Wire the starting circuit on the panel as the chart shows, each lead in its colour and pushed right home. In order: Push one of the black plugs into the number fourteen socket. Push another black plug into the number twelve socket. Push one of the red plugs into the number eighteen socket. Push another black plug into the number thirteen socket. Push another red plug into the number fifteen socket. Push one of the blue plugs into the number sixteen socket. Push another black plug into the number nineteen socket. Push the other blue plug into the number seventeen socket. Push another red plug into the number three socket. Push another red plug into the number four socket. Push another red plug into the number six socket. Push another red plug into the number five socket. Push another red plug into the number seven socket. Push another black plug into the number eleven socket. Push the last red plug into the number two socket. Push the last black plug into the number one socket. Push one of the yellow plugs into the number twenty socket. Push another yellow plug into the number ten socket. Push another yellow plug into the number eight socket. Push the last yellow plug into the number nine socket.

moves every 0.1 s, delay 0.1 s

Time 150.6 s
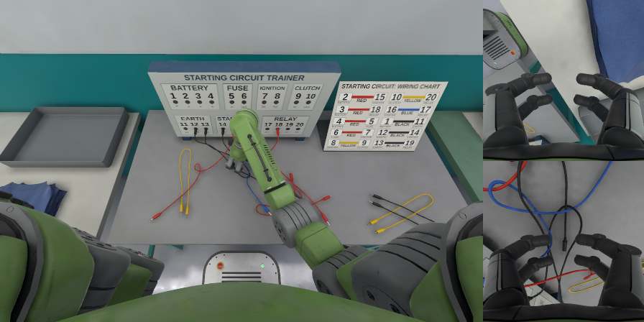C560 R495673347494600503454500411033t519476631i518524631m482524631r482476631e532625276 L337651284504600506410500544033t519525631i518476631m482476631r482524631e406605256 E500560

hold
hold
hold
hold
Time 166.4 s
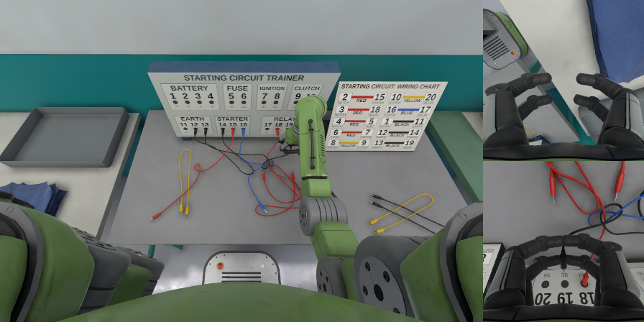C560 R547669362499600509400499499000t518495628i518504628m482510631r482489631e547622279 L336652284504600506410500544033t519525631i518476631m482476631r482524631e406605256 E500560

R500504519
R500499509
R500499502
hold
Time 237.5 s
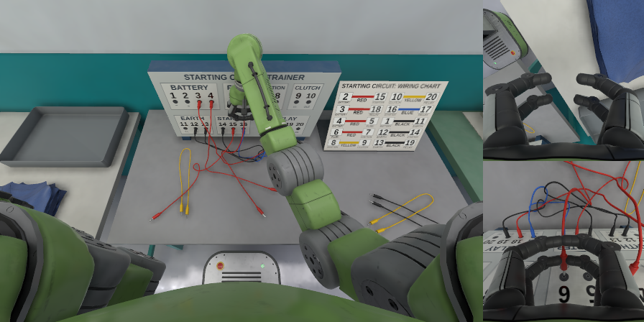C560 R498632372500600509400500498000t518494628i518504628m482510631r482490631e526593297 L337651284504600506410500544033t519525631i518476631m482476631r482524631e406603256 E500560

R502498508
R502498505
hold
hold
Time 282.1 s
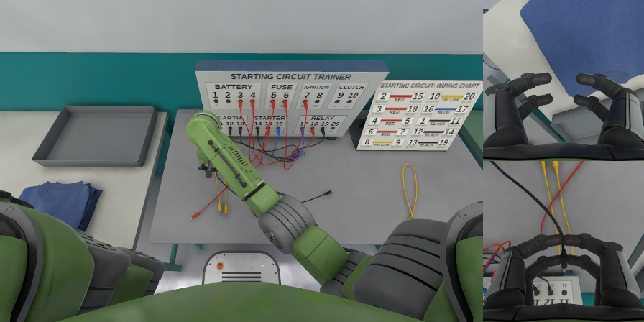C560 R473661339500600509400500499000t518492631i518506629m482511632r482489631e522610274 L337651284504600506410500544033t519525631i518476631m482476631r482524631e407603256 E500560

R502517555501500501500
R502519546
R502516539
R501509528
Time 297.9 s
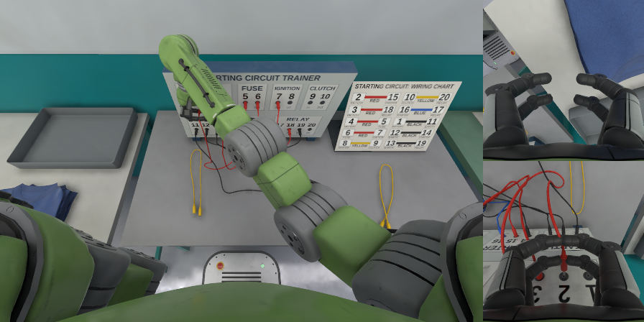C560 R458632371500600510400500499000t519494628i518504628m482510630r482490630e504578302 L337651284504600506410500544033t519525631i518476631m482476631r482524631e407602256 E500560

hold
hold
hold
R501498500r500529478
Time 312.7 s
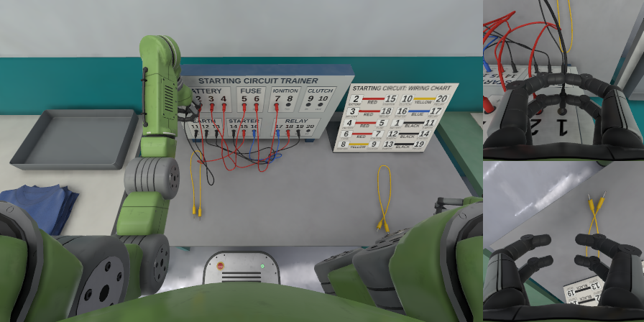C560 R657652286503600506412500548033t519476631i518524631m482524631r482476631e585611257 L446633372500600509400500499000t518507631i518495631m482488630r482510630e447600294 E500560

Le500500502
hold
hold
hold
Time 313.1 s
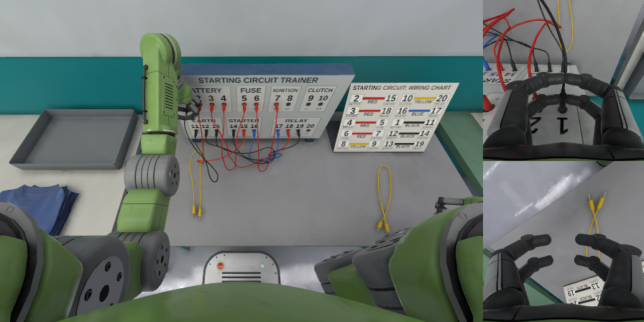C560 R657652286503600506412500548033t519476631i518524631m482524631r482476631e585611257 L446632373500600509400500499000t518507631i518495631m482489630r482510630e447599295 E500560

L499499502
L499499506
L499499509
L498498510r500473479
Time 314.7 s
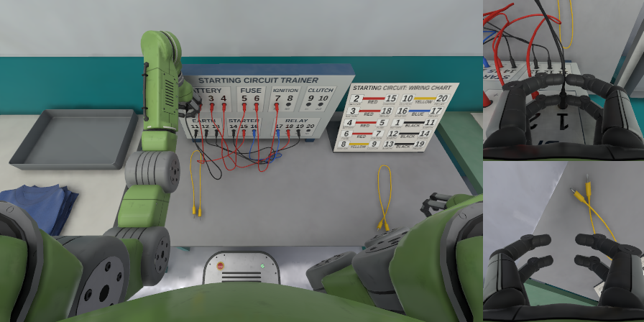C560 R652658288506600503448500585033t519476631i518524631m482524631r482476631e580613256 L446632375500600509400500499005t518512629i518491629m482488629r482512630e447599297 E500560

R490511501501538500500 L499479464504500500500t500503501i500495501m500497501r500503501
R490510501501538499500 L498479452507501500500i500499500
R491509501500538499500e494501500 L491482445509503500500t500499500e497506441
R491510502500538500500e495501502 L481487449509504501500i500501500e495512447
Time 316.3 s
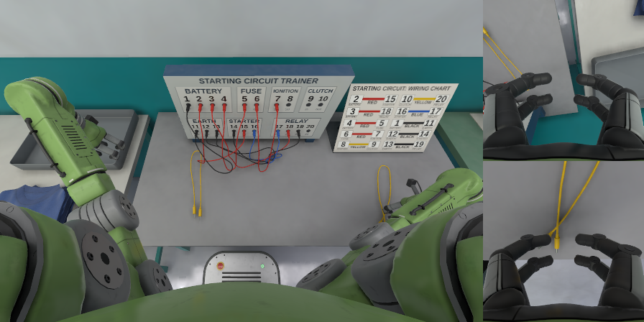C560 R637679294500600493600500497033t519476631i518524631m482524631r482476631e572613258 L384637333503600508403500525033t518525631i518476631m482476631r482524631e427601271 E500560

R494507501 L455514453499506501500
L455514453499506501500
R499500499500500500500 L454514453499506501500
L454514454499506501500
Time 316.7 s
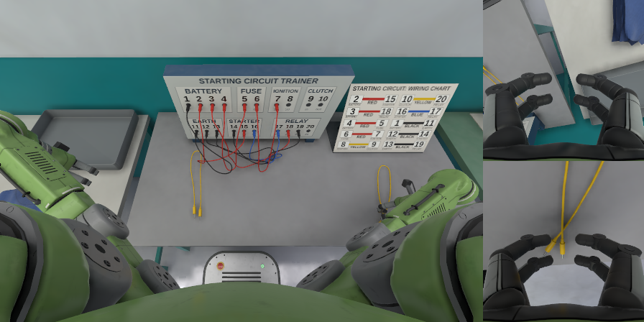C560 R636682295500600493600500494033t519476631i518524631m482524631r482476631e571614258 L366644314503600508406500534033t518525631i518476631m482476631r482524631e423602264 E500560

L455515454500505501500
L456514455500505501500
L458513456499504501500
L462512460499504501500
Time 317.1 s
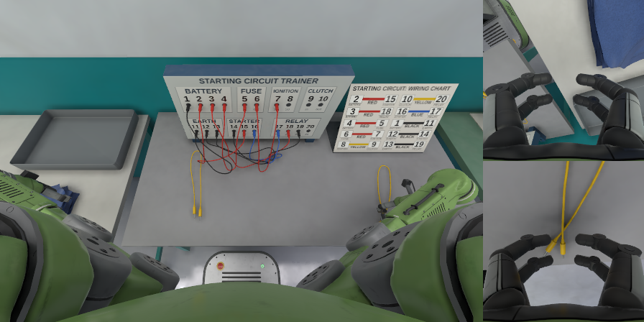C560 R635682295500600493600500494033t519476631i518524631m482524631r482476631e571614258 L348649295504600507409500541033t518525631i518476631m482476631r482524631e415603259 E500560

L469510468
L477506477500501501500
L488502488
hold
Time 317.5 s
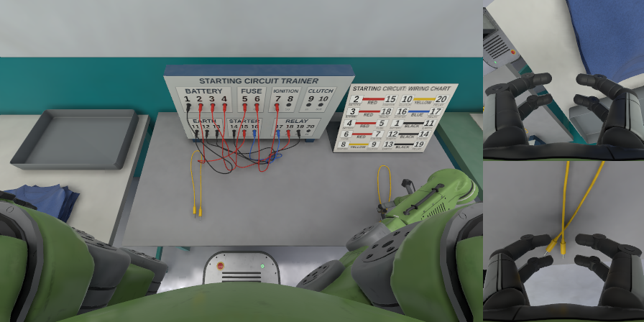C560 R636682295500600493600500494033t519476631i518524631m482524631r482476631e571614259 L336653283504600507410501544033t518525631i518476631m482476631r482524631e407602256 E500560

hold
hold
hold
hold
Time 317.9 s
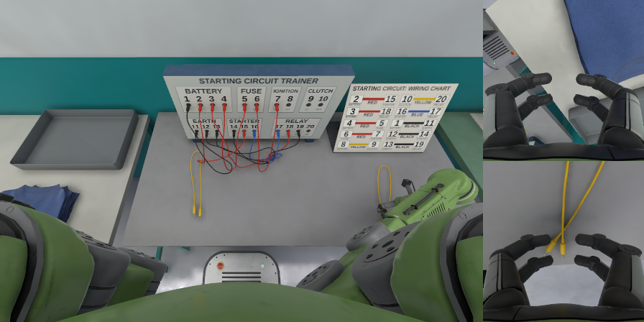C560 R635682295500600493600500494033t519476631i518524631m482524631r482476631e571614258 L336653283503600507410500544033t518525631i518476631m482476631r482524631e406602256 E500560

R501500499 L501500499
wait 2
L501499499
hold
R500501498501500501500t500504500i500497500m500497500r500503500
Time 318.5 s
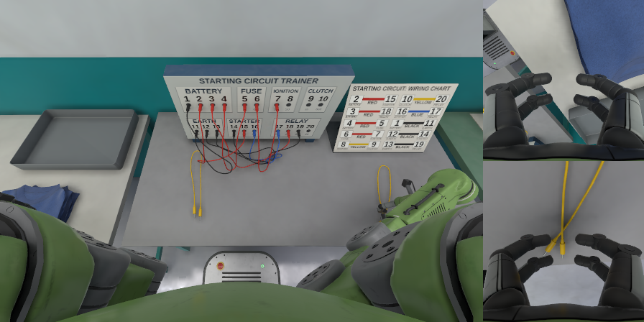C560 R636682295500600493600500494033t519476631i518524631m482524631r482476631e571614258 L336653283503600507410500544033t518525631i518476631m482476631r482524631e407603256 E500560

R501507494503501508500t500506500i500495500m500495500r500505500
R501514490505501516500i500495500r500505500
R502516488506502520500i500495500m500495500r500505500
R501516488506501519500t500502500i500495500m500495500r500505500
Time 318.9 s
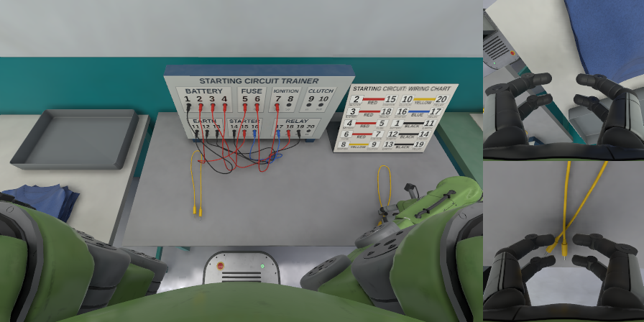C560 R636685293485599497599515494023t519481631i518520631m482520631r482480631e576613259 L336654283503600507410500544033t518525631i518476631m482476631r482524631e407603256 E500560

R501514492505501512500i500495500m500495500r500505500
R500511496t500503500i500495500m500495500r500505500
R499508499t500503500i500495500m500495500r500505500
R500505499t500504500i500495500m500495500r500505500
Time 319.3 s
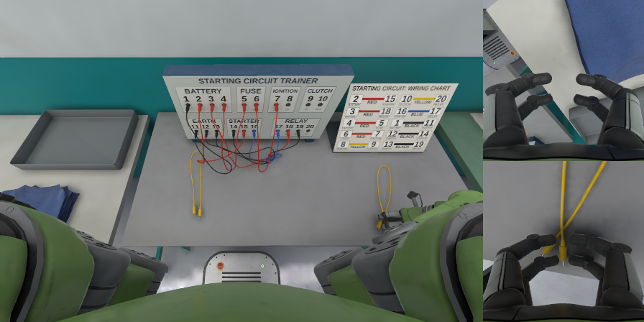C560 R635691290471596503595529494014t519484631i518514631m482514631r482486631e584612259 L336653283503600507410500544033t518525631i518476631m482476631r482524631e406603256 E500560

R502503499500498500500t500504500i500495500m500495500r500505500
R507500499500496500500t500504500i500495500m500495500r500501500
R512500500500493500500t500504500i500495500m500499500
R517501500500490500500t500504500i500495500m500501500
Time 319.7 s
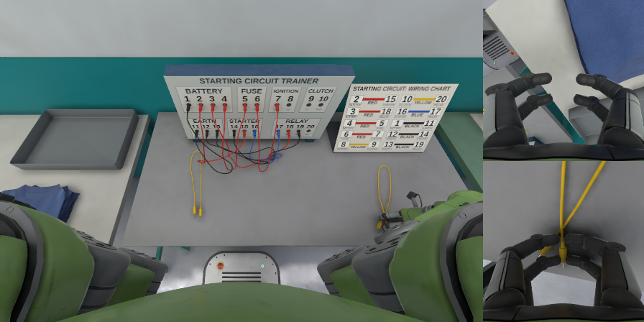C560 R637692290471596501596529497004t519489631i518508631m482510631r482488631e587612260 L336654283503600507410500544033t518525631i518476631m482476631r482524631e407603256 E500560

R518500500500489500500t500505499
R517500500500490499500t500505500i500496500m500501500
R512500500500493499500t500505500i500494500
R507500500500495498500t500496499i500506499m500501500
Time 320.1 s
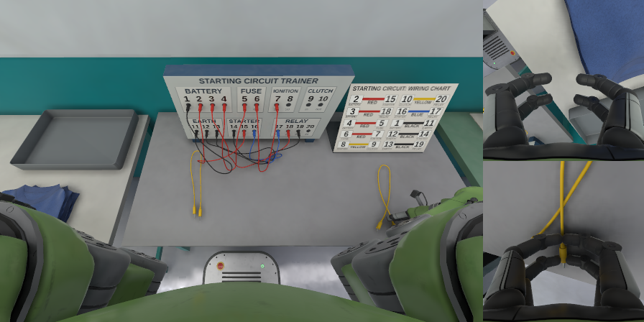C560 R643692291471596497595529511000t519492632i518506632m482510631r482488631e593610263 L336653283503600507410500544033t518525631i518476631m482476631r482524631e406603256 E500560

R502496500501498493500t499489498i500513498m500507500r500495500
R499492500501499487500t499482498i500522496m500513499r500488499
R496486504499500480500i500516499m500513499r500487499
R493482508496500478500t500493500i500508500m500508500r500491500
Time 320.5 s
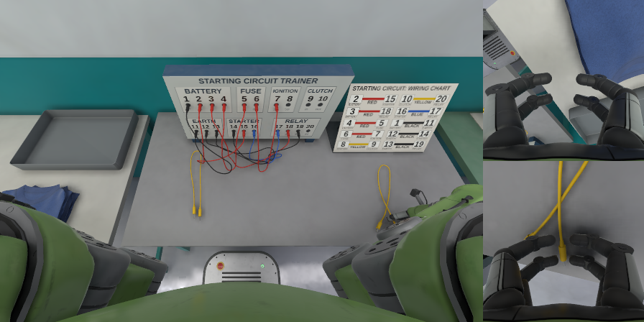C560 R644690291483599497598517514025t518479631i518520630m482519630r482481631e588612262 L336653283503600507410500544033t518525631i518476631m482476631r482524631e406603256 E500560

R495485507497500485500i500502501r500496500
R498492503498500494500
R501498500
R502500499500500500500
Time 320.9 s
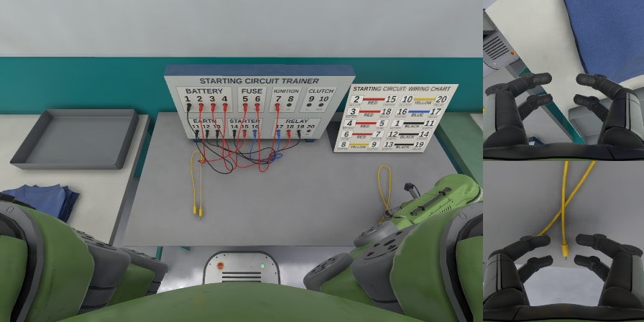C560 R644685293501600493599500513034t518475631i518525630m482524631r482475630e577615260 L337654283503600507410500544033t518525631i518476631m482476631r482524631e407603256 E500560

hold
hold
R500505500500499500500t500505500i500498500m500497500r500503500e501506501
R500511500500497500500t500506500i500495500m500495500r500505500
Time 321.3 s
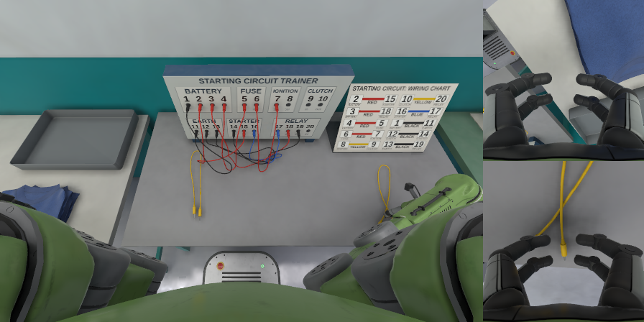C560 R644685293501600493599500513034t518475631i518525630m482524631r482475630e576615260 L336653283503600507410500544033t518525631i518476631m482476631r482524631e406602256 E500560

R501515500500496500500m500495500
R502514500500496500500i500495500r500504500
R501513499t500502498i500494497m500494497r500506497
R500511499t500499500i500498500m500498500r500502500
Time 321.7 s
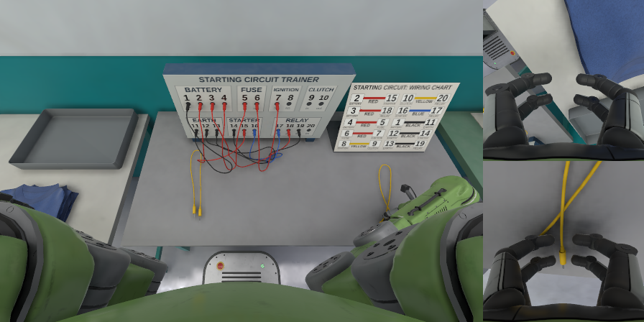C560 R644690293501600493598500518023t518481631i518519630m482519630r482480630e577617260 L336652283503600507410500544033t518525631i518476631m482476631r482524631e407602256 E500560

R500507499t500502501i500496501m500497501r500504501
R500505499t500503501i500498502
R499504499t500501500i500500501m500500501r500500501
Rt500506497i500490495m500489494r500511494
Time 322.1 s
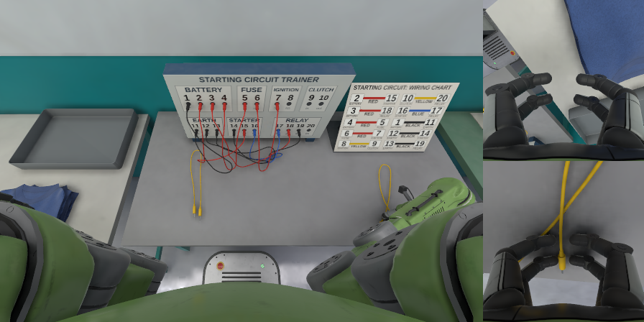C560 R645692294502600493598500519016t518483630i518516630m482516631r482484631e578618261 L336652283503600507410500544033t518525631i518476631m482476631r482524631e407602256 E500560

R500504499t500512494i500481489m500480488r500519488
Rt500515491i500477485m500476483r500523484
Rt500513493i500482489m500477485r500522486
Rt500512494i500483490r500523485
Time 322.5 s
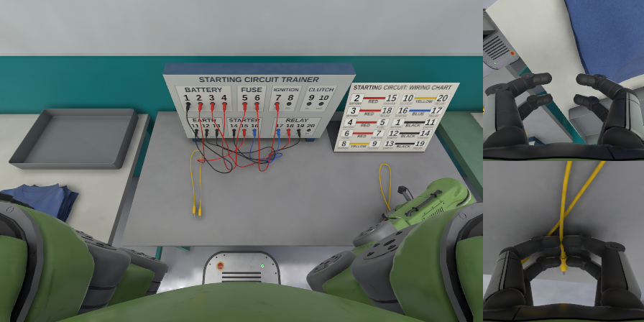C560 R644693294501600493598500519000t518490626i518505625m482510628r482489628e577618260 L336652283503600507410500544033t518525631i518476631m482476631r482524631e407602256 E500560

Rm500476484r500524484
Rt501513492i500481488m500475482r500526483
Rt501513493i500482488m500474482
Ri500481487r500527482
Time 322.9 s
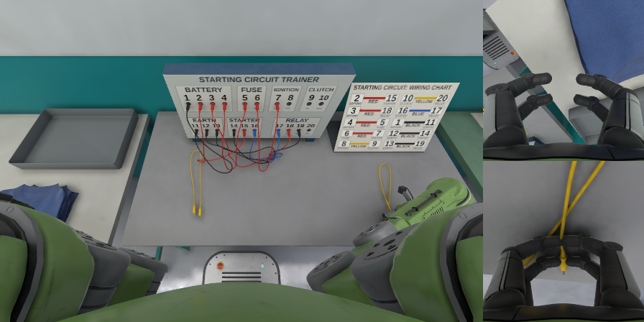C560 R644692294502600493598500519000t518493627i518504626m482510629r482489628e577618261 L336652283503600507410500544033t518525631i518476631m482476631r482524631e407602256 E500560

Rt500512493m500473481
Rt500512492i500480485m500472480r500528481
Rt500513492
hold
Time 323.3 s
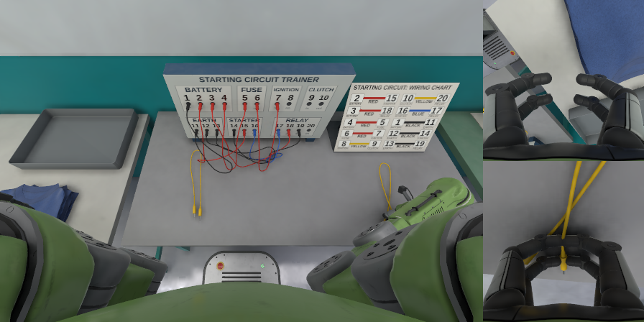C560 R644692294502600493598500519000t519494627i518504627m482510630r482489629e578618261 L336652283503600507410500544033t518525631i518476631m482476631r482524631e407602256 E500560

Rt499513491r500529480
hold
hold
R499491499i500479484m500471479
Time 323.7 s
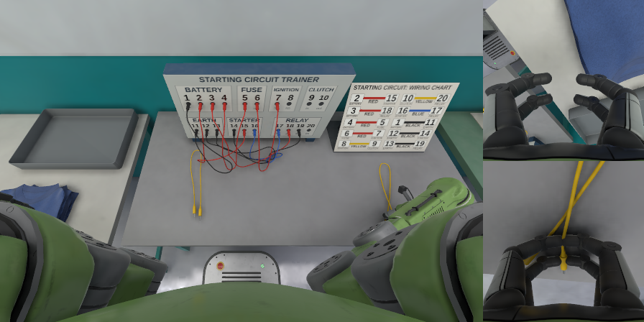C560 R645692294502600493598500519000t518494627i518504627m482510630r482489630e578618261 L336652283503600507410500544033t518525631i518476631m482476631r482524631e407602256 E500560

R499477499500498501500
R498460502500489500500t501514491m500471478
R493452506500478500500m500471477r500529478
R482458518500469500500t500514490
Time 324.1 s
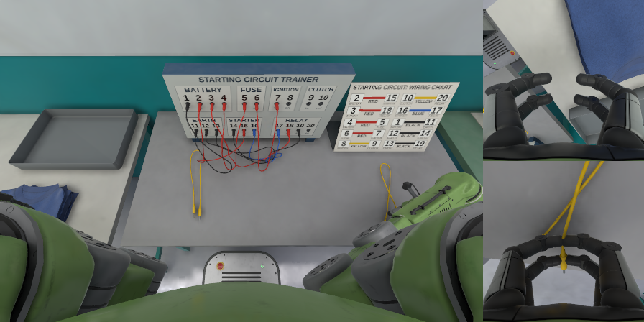C560 R643681294503600493596499528000t519494628i518504628m482510631r482489631e575615260 L336652283503600507410500544033t518525631i518476631m482476631r482524631e406602256 E500560

R472471530499464501500i500478483
R467483536499461501500
R467490537500460501500
R468494535500460501500
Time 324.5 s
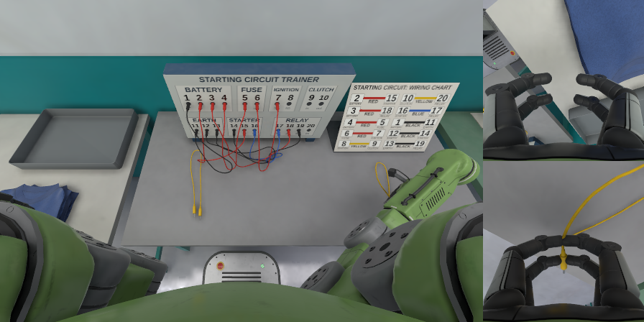C560 R632670306506600495570499571000t518494628i518504628m482510631r482489631e570613261 L336652283503600507410500544033t518525631i518476631m482476631r482524631e407602256 E500560

R469495533500461500500
R470495531500461500500
R470495530500461500500r500530477
R469494529500461501500e492505506
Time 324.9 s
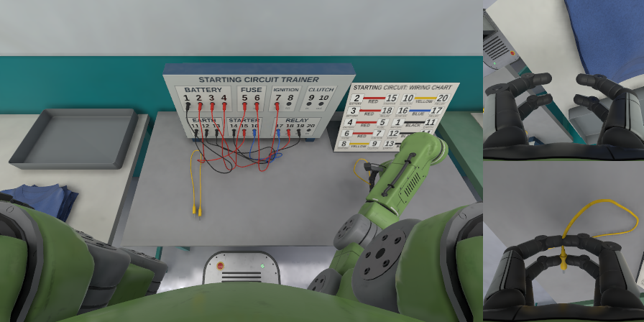C560 R619668320509600498521500598000t518494628i518504628m482510631r482489631e565614263 L336652283503600507410500544033t518525631i518476631m482476631r482524631e407602256 E500560

R468494527500461501500e492506505 Le500501500
R467495525500461500500
R466494523501461500500m500470476
R464494521501461501500
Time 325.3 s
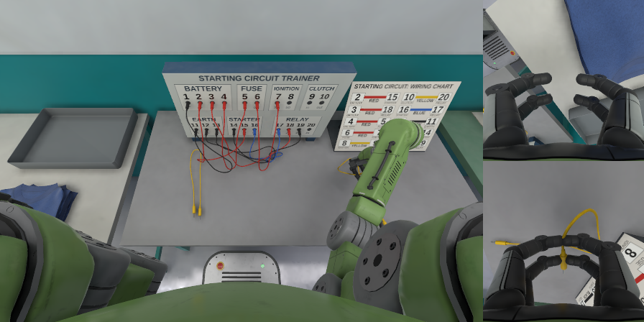C560 R606665331509600502466501594000t518494628i518504628m482510631r482490631e561615265 L336651283503600507410500544033t518525631i518476631m482476631r482524631e407601255 E500560

R462494519500461501500
R459495519500461500500
R458495519500461500500
R456496522501461501500
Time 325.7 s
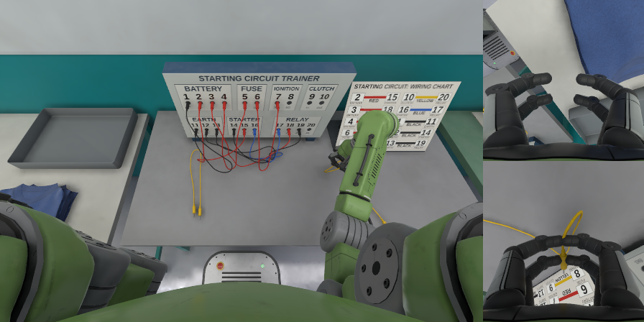C560 R589662340507600507422501562000t518494628i518504628m482510631r482489631e557616266 L336651283503600507410500544033t518525631i518476631m482476631r482524631e407601256 E500560

R457499527501461501500
R465508537500462501500
R475516545500466501500
R487520546501478501500
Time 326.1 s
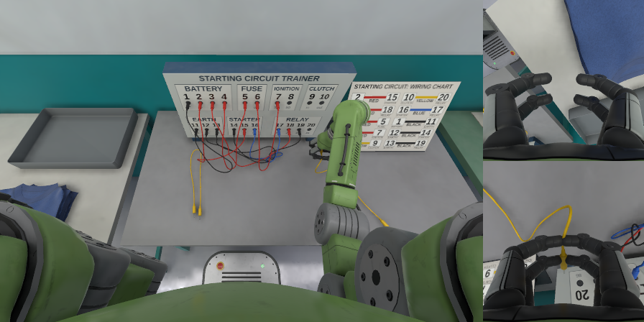C560 R573664353502600509401501512000t518494628i518504628m482510631r482489631e555616272 L336651283503600507410500544033t518525631i518476631m482476631r482524631e407601256 E500560

R496519541
R501512531t501515490
R502504520
R502499509
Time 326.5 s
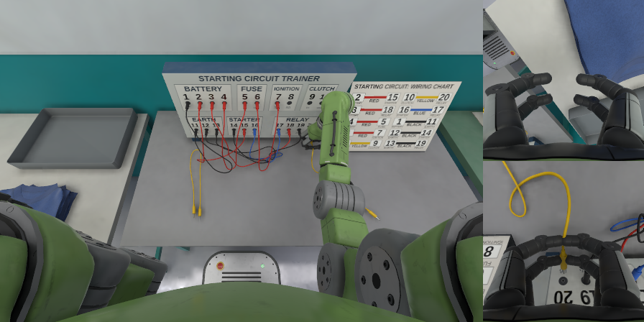C560 R570671368499600509400500498000t519494628i518504628m482510631r482489631e555615285 L336651283503600506410500544033t518525631i518476631m482476631r482524631e407601255 E500560

hold
R502500499t499515489
hold
hold
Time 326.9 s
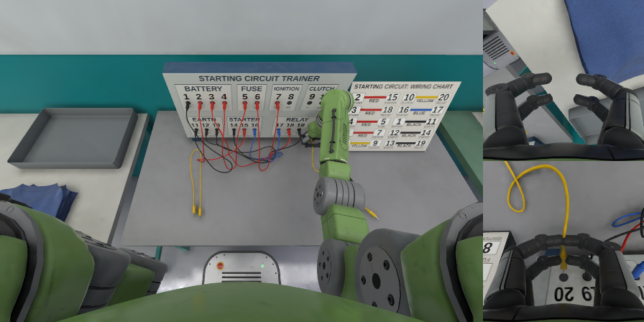C560 R570670370500600510400500499000t518494629i518504628m482510631r482490631e556614288 L336651283503600507410500544033t518525631i518476631m482476631r482524631e407601255 E500560

hold
hold
hold
R501499501
R501500505
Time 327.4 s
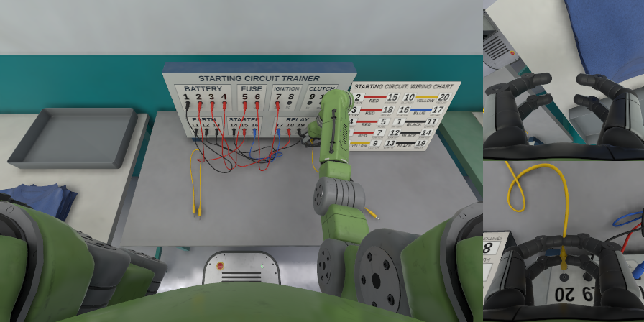C560 R570670370500600510400500499000t518494628i518504628m482510631r482489631e556614288 L336651283503600507410500544033t518525631i518476631m482476631r482524631e407601255 E500560

R501500507
R501500507
R501499507
R501498508
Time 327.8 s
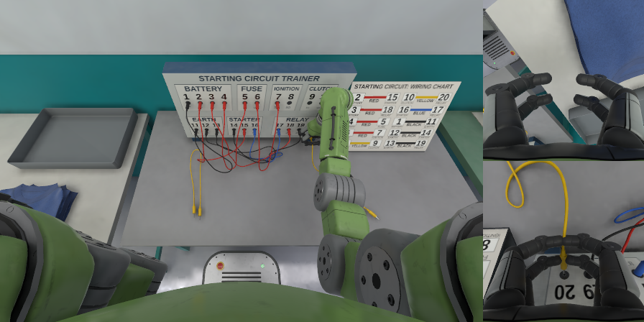C560 R570671372500600510400500499000t518494628i518504628m482510631r482489631e556613291 L336651283503600507410500544033t518525631i518476631m482476631r482524631e407601255 E500560

R501498506
hold
hold
Ri500477482
